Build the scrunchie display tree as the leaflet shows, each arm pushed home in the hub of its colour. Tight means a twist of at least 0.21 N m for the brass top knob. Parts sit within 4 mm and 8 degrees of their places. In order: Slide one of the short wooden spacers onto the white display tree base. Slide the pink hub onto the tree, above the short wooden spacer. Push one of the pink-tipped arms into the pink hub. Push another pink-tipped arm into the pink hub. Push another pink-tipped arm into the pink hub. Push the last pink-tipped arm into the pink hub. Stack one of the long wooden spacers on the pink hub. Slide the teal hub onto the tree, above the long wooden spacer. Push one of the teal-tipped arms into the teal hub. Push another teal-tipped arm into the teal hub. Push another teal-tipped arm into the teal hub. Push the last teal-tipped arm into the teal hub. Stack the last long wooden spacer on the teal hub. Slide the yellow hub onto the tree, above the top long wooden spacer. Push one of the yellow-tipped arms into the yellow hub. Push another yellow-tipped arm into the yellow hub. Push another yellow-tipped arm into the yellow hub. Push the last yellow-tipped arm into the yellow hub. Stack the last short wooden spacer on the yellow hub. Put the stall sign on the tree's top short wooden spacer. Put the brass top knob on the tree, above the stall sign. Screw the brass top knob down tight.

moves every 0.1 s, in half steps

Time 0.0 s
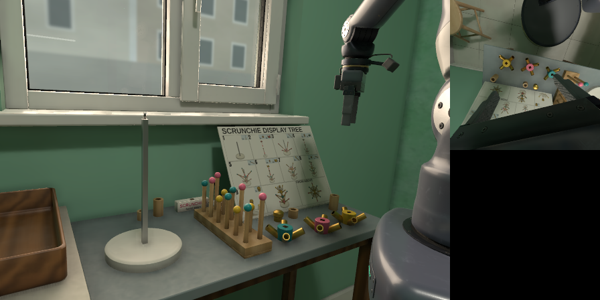C510 R580515447500600501452500412110e584416373

R500500500500500500460
R496508502500504504460
R489520505497512512460
R482534508494524522460
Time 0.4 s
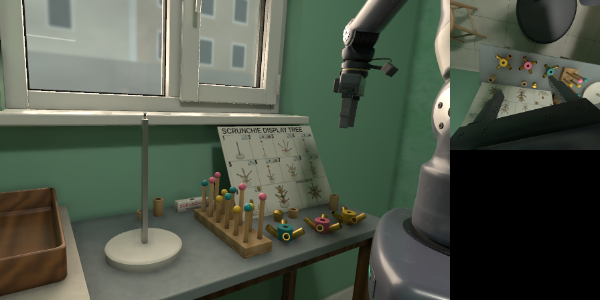C510 R579518448493600499447496415086e585417375

R475546513492536532460
R472552515487546541464
R470550516484552542500
R472546517481556541500
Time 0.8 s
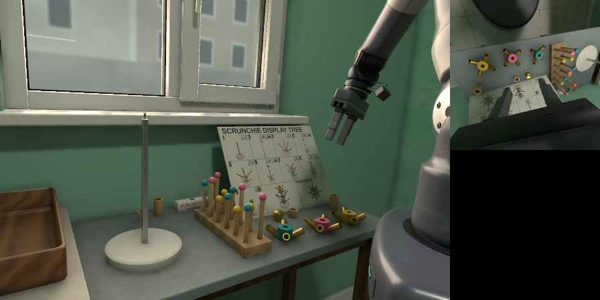C510 R573529452464593497426469440050e588421386

R473542514480558539500
R475540513478560538500
R478536514477560537500
R478534514474560536500
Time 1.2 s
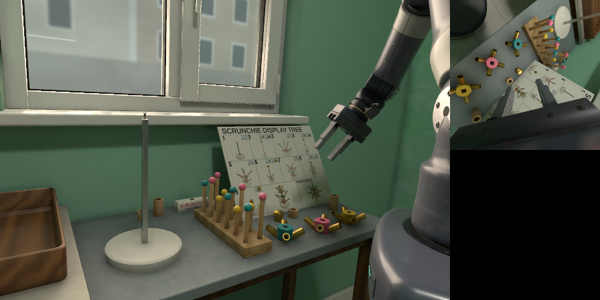C510 R568538455439579503421440484046e594428396

R480532515473560532500
R482532514470560531500
R482532514470560531500
R485532515469560529500
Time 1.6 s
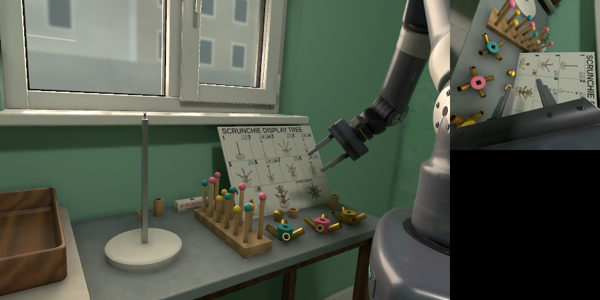C510 R564544458427567515437426526046e598434404

R488532516467560525500
R487532515466560526500
R485534515466560526500
R488534516465560524500
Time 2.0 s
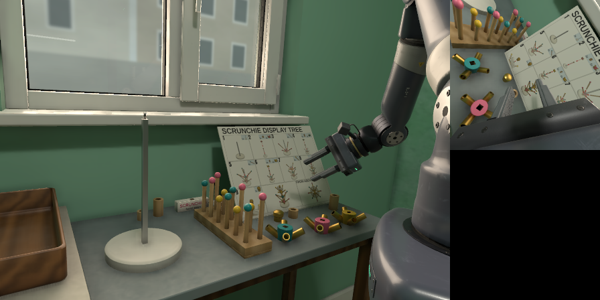C510 R561552462426558535479431569046e599440410

R489534516465560524500
R489536516464560522500
R491538515464560522500
R491540515463560521500
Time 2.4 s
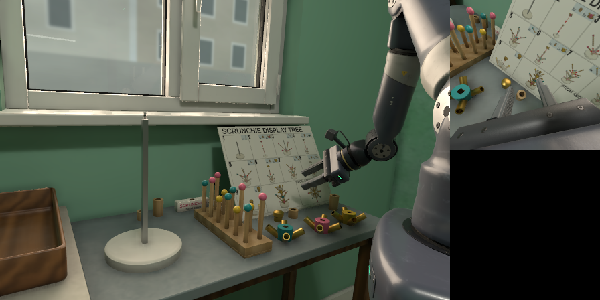C510 R559560465434557549519450585046e595445415

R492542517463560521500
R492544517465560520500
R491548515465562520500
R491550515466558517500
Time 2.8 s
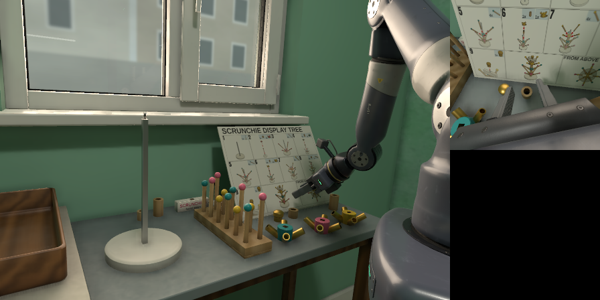C510 R557571469451564559567483573046e587450419

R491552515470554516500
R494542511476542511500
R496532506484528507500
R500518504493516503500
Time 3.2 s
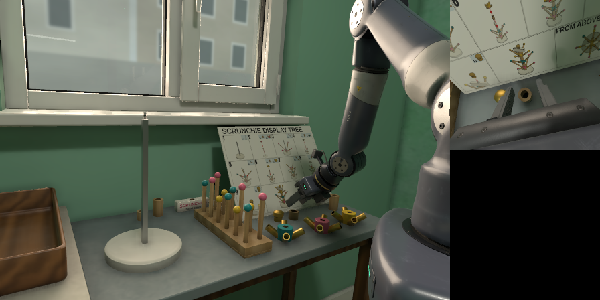C510 R556580471463571560585500553046e579455423

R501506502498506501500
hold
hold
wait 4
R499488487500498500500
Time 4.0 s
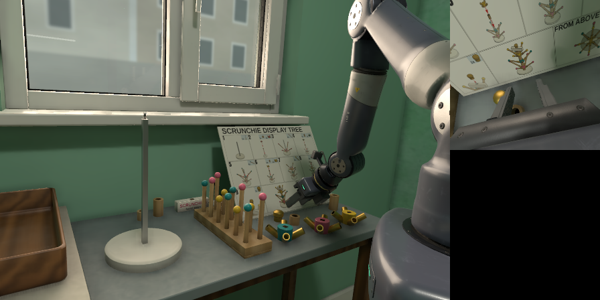C510 R556580472463571561585500552046e579455423

R497474473500494500500
R496452460500490500500
R496444451500484500500
R495484454500482500500
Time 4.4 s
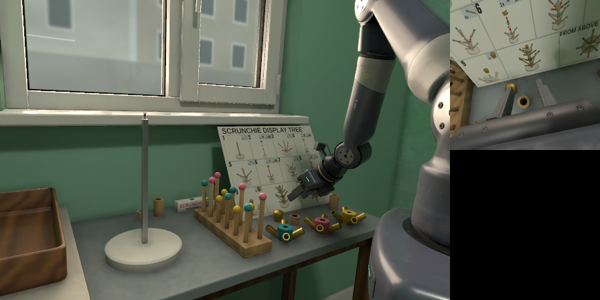C510 R555571464459571558581499558046e580447417

R495532463500482500500
R495548478500488500500
R495536493501494502500
R497518499
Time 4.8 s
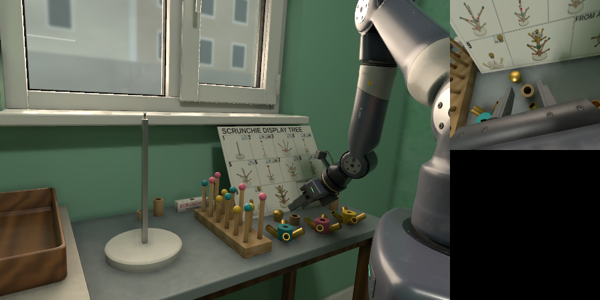C510 R554578459454571554576499565046e582453422

R499506498500498500500
hold
hold
R499518503
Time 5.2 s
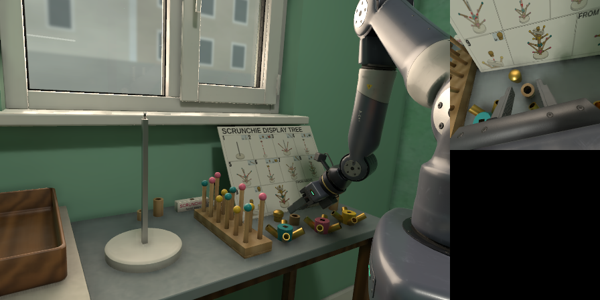C510 R554580459453571553575499566046e582454422

R496536506
R492540508
R494532507
R497518503
